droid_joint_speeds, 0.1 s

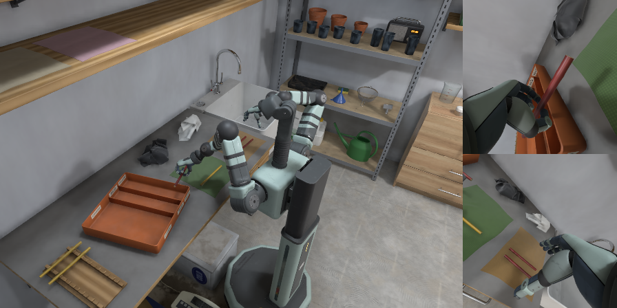R joints 170 52 68 129 84 -28 -16, 361 -223 1104, 1 1 -100, 100 0 1, 81, tips 13 -10 103, 18 89 104, 3 90 105, -11 90 102. L joints 152 -10 30 118 58 -12 30, 476 199 942, -3 38 -92, -86 -48 -17, 3, tips 14 -26 91, 16 -47 91, 6 -37 56, -8 -35 51. Torso joints 625. Base. Camera -448 985 2039, 48 -62 -62, -77 -63 3

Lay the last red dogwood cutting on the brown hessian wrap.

[0.01, 0.04, -0.01, 0.01, 0.01, 0.00, -0.03, 0.00, 0.000, 0.000, 0.000, 0.000, 0.000, 0.000, 0.000, 0.000, 0.000, 0.000, 0.000, 0.000, 0.01, -0.03, 0.02, -0.01, 0.01, -0.03, 0.01, 1.00, 0.000, 0.000, 0.000, 0.000, 0.000, 0.000, 0.000, 0.000, 0.000, 0.000, 0.000, 0.000, 0.000, -0.001, -0.025, -0.03]
